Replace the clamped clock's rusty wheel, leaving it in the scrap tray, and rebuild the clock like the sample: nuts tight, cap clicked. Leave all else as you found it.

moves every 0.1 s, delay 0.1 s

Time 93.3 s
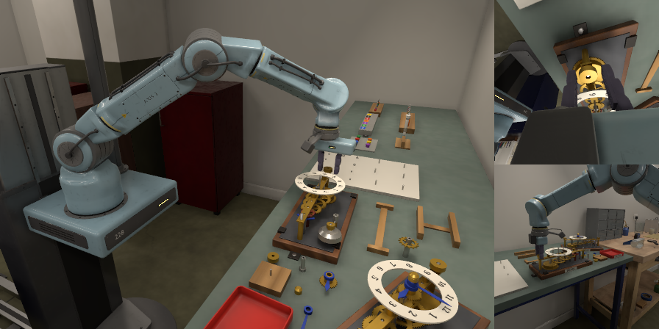C523 R555595455500600500582500442033e479517442

R507500504500556500500
R508500502501556500500
R508500501500556499500
R507500499500557499500
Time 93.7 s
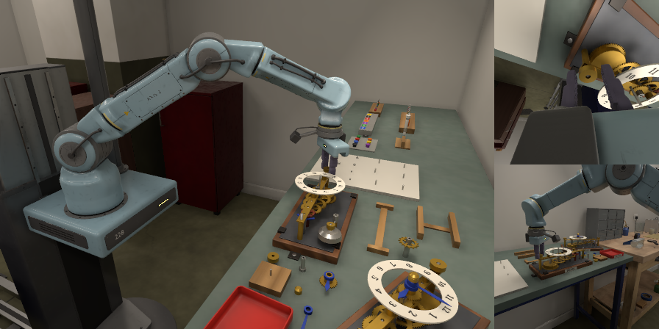C523 R558595456500600500512500401033e481518449

R507500498500557500500e504508508
R507500496500557500500
R506500494500558500500
R505499493500559499500
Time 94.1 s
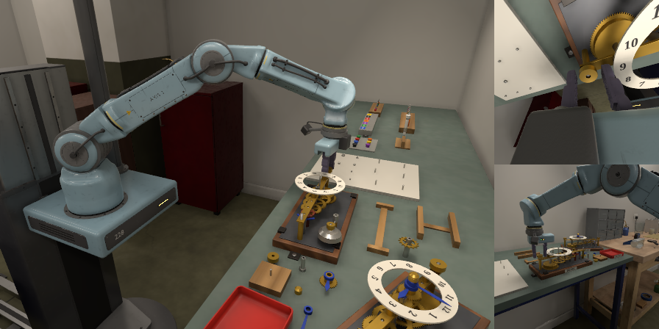C523 R561595455500600500433500426033e483522454

R503500492500558499500
R501501492500557499500
R499500492501558499500
R497499492501558499500
